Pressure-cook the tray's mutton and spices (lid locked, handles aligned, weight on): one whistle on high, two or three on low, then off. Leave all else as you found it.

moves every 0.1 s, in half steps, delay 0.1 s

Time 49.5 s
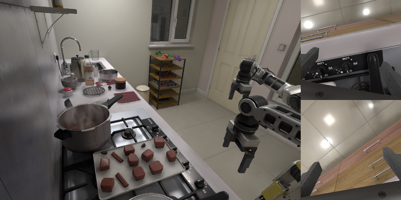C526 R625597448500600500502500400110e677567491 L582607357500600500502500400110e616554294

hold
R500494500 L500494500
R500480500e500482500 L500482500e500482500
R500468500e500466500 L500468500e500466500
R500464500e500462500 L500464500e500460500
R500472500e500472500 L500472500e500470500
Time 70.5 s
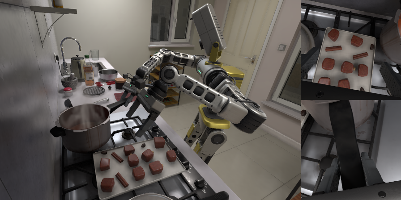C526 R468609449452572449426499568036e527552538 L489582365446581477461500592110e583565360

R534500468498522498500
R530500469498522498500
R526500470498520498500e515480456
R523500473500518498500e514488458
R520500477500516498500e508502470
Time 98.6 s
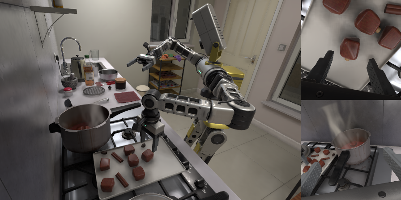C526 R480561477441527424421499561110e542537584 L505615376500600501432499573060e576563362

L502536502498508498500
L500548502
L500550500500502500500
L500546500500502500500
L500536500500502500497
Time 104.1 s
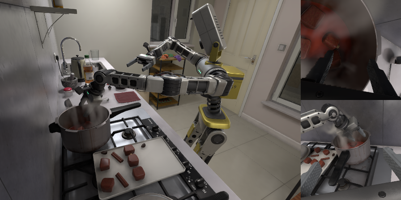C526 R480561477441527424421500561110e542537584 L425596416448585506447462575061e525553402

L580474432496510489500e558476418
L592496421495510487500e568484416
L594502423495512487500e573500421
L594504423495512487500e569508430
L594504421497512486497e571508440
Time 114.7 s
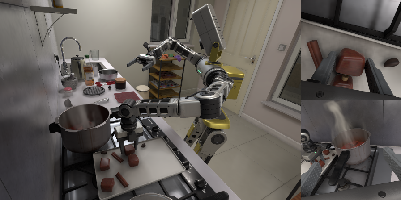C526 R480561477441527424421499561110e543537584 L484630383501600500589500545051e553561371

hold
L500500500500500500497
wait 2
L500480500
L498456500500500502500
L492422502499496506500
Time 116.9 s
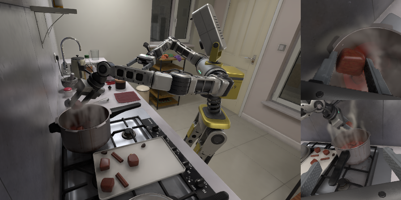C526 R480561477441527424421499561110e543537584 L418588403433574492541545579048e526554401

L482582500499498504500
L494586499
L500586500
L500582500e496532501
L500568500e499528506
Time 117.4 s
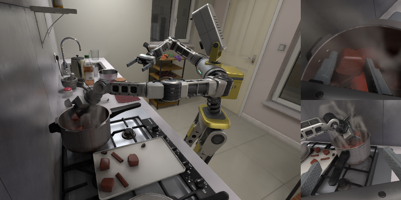C526 R480561477441527424421499561110e542537584 L415610404431572491538547580048e524565403

L500550500500500500516e499522506
L500528500e497512507
hold
hold
hold
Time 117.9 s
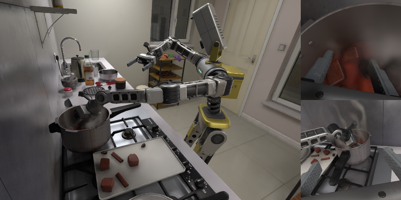C526 R481561477441527424421499561110e542537584 L414617404430571492538547580063e524567404

hold
L502496498
L502468498
L500422498
L504388499
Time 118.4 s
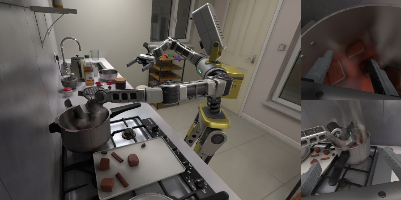C526 R480561477441527424421500561110e542537584 L414612404431572491538547580064e524563403

L519382494500502498500
L537398482501504494500
L569436467499506488500
L599472456499510484500
L614494449498510482500
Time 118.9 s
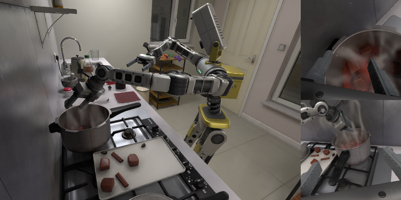C526 R480561477441527424421500561110e542537584 L426587399435576493544545578064e535551388

L615504447498512480500
L616508449498512480500
L616512451499512478497
L614528451498516472496
L608548452497522466500e557512469
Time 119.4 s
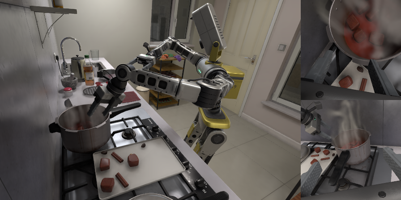C526 R480561477441527424421499561110e542537584 L457589384450586497560537571060e556554370

L599570458497526458500
L594584462496528454500
L589588465496528452500
L579580469497526456500
L558558475497518468500
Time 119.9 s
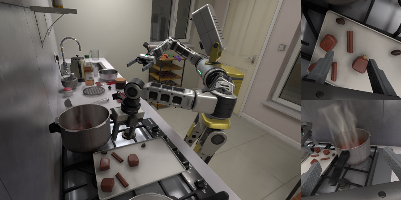C526 R480561477441527424421499561110e543537584 L483608373487599501585511551060e562558367

L537536484498512480500
L519518492
hold
hold
hold
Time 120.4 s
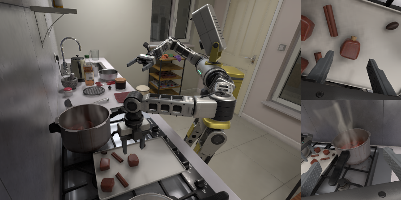C526 R480561477441527424421499561110e543537584 L490616369499600500590501544060e562559366

hold
hold
L498498500
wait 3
L500518500500506498497
L502538500500512498500
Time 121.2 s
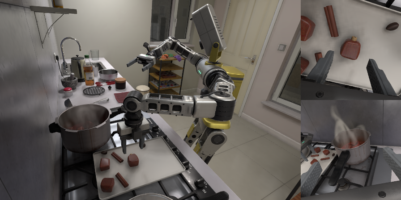C526 R480561477441527424421499561110e543537584 L489617369500600500590500543057e562559366

L504550499500510498500
L504552499500506500500
L500548502
L500538500500500500497
L500520500500500500496
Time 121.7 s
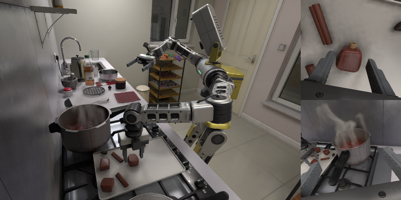C526 R480561477441527424421499561110e543537584 L490629369501600500593500538054e561562367

L500506500
L500500500500500500497
hold
L500500500500500500497
hold
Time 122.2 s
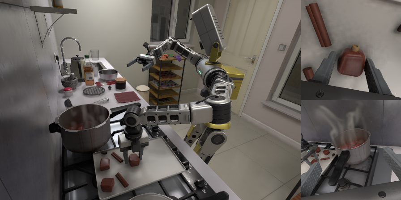C526 R480561477441527424421499561110e543537584 L490630369501600500593500538047e561562367

L500500500500500500497
hold
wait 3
L500480500
L498454500500498500500
L495422505500492502500e502478500
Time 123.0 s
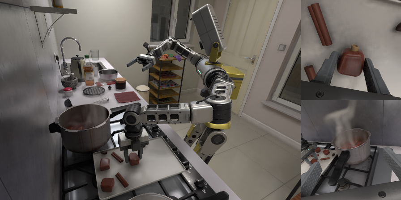C526 R480561477441527424421499561110e543537584 L490625369501600500592500538046e561561367

L488402511503482503500e497472503
L474398520504466507500e490468508
L461404527502450510500e476474513
L454408532502442510500e469472519
L450416535504438511500e468464523
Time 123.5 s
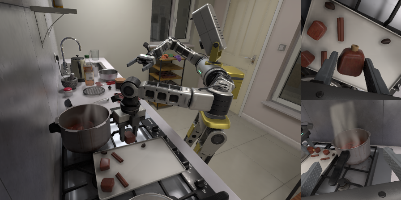C526 R480561477441527424421499561110e542537584 L482599375493600501573504569046e557554369

L436428546504440511500e454464534
L422444557504444511500
L412470566504454509500
L406490569502460508500
L405502571502464508500
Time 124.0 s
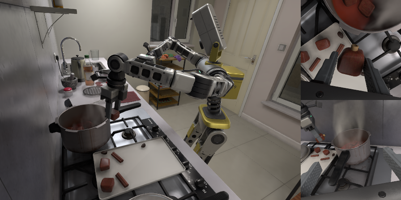C526 R480561477441527424421499561110e542537584 L461587392484599499531506595046e540546384

L406506569502466508500
L422526557501472506500
L440550544501478506500
L466570524501488504500
L487582507500496502500
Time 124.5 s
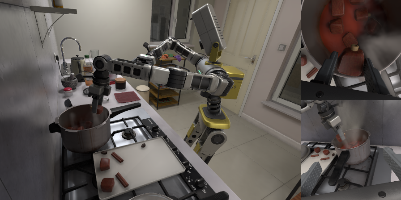C526 R480561477441527424421500561110e542537584 L443597406480598497508505600046e526550403

L498586498
L500582500
L500568502
L500550500500500500516
L500526498
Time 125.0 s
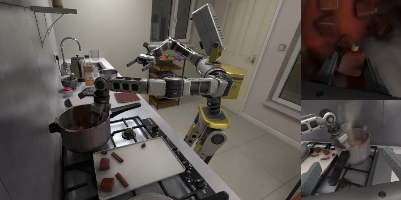C526 R480561477441527424421499561110e542537584 L443617406480598497508505600046e526559400

hold
hold
hold
hold
L500480500
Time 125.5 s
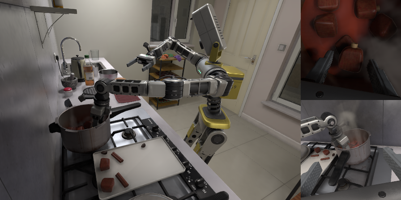C526 R480561477441527424421499561110e542537584 L443617406480598497508505600062e525560400

L500456500
L500424500
L503402495
L515402472500494500500
L529420445502490498500
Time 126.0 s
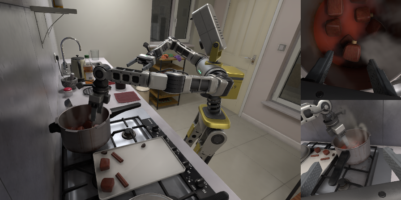C526 R480561477441527424421500561110e542537584 L443599405479598497507505600062e526553401

L541456416503486495500
L548486400503484495500
L551500395503482495500e536498449
L550506397503482495503e534500458
L545530406503484495500e527512464
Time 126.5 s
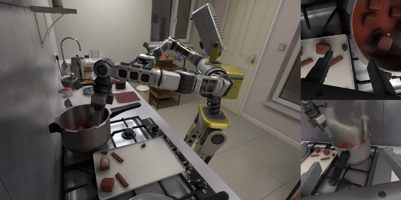C526 R480561477441527424421499561110e542537584 L456592377484599497491502600064e535548388

L540558418503486497500
L528586441503488497500
L519598463502492498500
L510580479500494498500
L506552489
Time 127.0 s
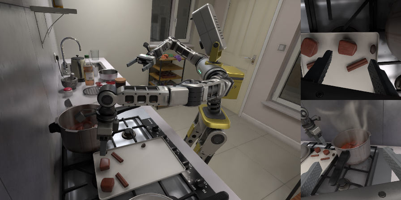C526 R480561477441527424421500561110e542537584 L463612363487599497482500598065e540557381

L503524495500498500500
hold
L498500500
hold
hold
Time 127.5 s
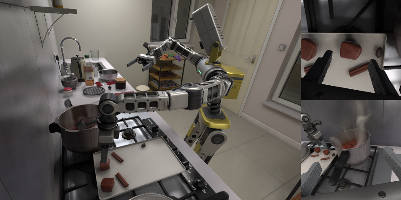C526 R480561477441527424421499561110e542537584 L463615362487599497481500598065e540559381

L500518500
L500536500
L498548500502500500500
L498550500
L498544500
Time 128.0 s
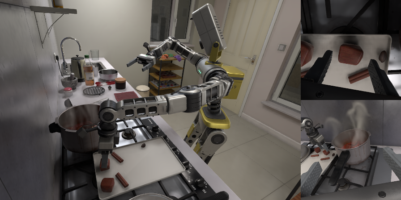C526 R480561477441527424421499561110e542537584 L463625362487599498481499598065e539563382

L498534498500500500497
L498520500
L498508500500500500497
L500500500
L500498500500500500497
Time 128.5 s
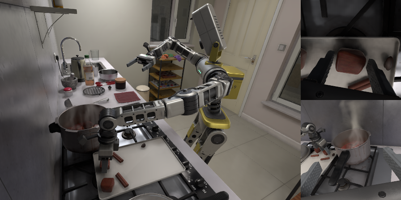C526 R480561477441527424421499561110e542537584 L462630362487599498481499598059e538566383

hold
L500500500500500500497
hold
L502500500498500500497
hold
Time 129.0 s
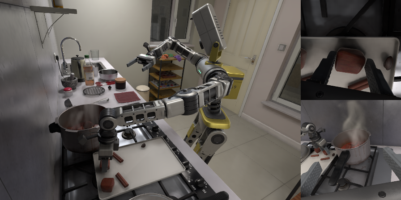C526 R480561477441527424421499561110e542537584 L462630362487599498481500598050e538565382

L500500500500500500500
L498500500502500500497
hold
L500500500
hold
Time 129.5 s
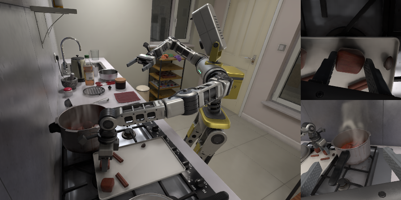C526 R480561477441527424421499561110e542537584 L462630362487599498481499598049e538566383

hold
hold
hold
L502500500
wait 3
L500482500
L500458500
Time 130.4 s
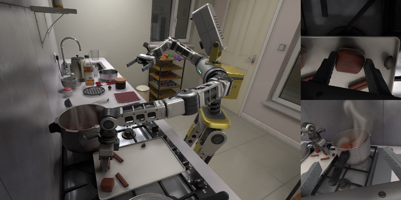C526 R480561477441527424421499561110e542537584 L462630362487599498481499598049e538565382

L497426505
L496400511
L490390522498500502500
L485392534
L479398545
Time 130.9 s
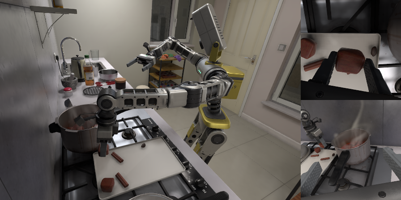C526 R480561477441527424421499561110e542537584 L461606366486599498481500598049e538554383

L473406555498500502500
L464432573499500504500
L458460591499502504500
L452484600499502504500
L450498603499500506500e470490549
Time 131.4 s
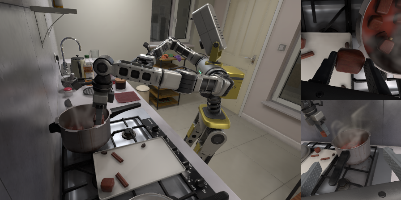C526 R480561477441527424421499561110e542537584 L452587385483599497481500598049e531547395

L455518594499500506500e471498545
L462534580499500504500
L476558552
L489574525
L497580505
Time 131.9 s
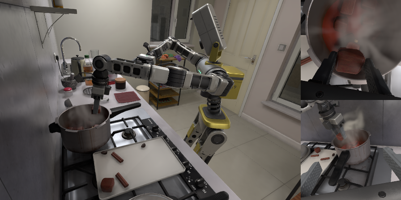C526 R480561477441527424421500561110e542537584 L443597406480598496481500598049e526551402

L500578500
L500566500
L500548500500500500516
L500524500
L500508500
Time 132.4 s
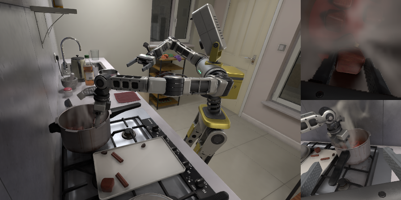C526 R480561477441527424421499561110e542537584 L443614407480598496481500598063e526557401

hold
hold
hold
L500478500
L500454498
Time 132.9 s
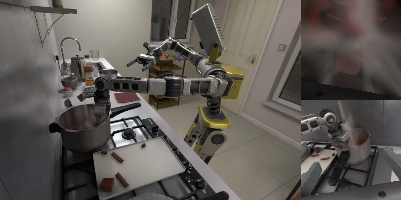C526 R480561477441527424421499561110e542537584 L443614406480598496481500598065e526557401

L502420498
L505400493
L517406464498502502500
L532432432498504502500
L545464404500504500500
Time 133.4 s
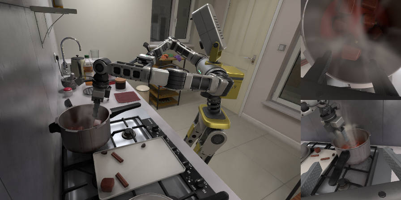C526 R480561477441527424421500561110e542537584 L445592401479598496482500598065e530547397

L549490395500504500497
L549506393500506502496
L549516395500506502500
L548534400500506502497
L543552405498506502500
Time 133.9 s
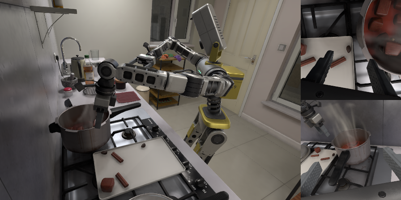C526 R480561477441527424421500561110e542537584 L457590375477597497487500599061e540549383

L540564410498506502497
L540568412498508502500
L541568414498508502497
L538564418500506502500
L529550436500504502500
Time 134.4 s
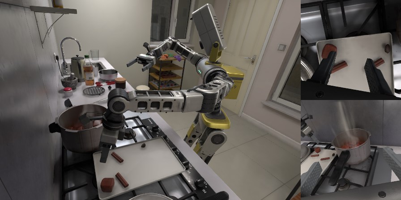C526 R480561477441527424421499561110e542537584 L469609347475597498494500600052e550559372

L519534457
L508516480498502500500
L501504496
hold
hold
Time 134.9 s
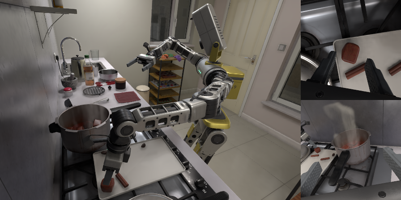C526 R480561477441527424421499561110e542537584 L472615340474597498496501600052e551561372

L500516498500496500503
L498534498502492500500
L496548501502492500500
L494550501
L498544498
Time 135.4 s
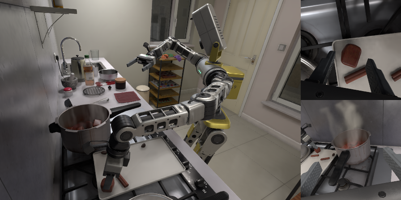C526 R480561477441527424421499561110e542537584 L471623340474597498492500600055e549565373

L498534498500500500497
L498520500500500502496
hold
L500500500500500500497
hold
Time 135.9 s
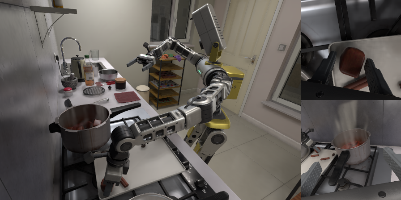C526 R480561477441527424421499561110e542537584 L471629339474596498491500600048e549567373

L500500500500500500497
hold
L500500500500500500497
Le498492500
L500500500500500500497
